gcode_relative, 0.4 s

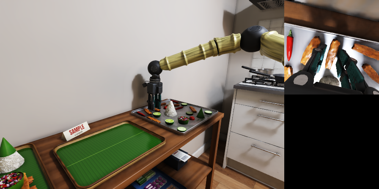R 881 -450 879, 0 0 -100, -37 -93 0, 37. Camera 490 369 1195, 49 -83 -26, -86 -50 0

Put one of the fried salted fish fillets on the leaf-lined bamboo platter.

G91 G1 X0.1 Y0.2 Z-1.9
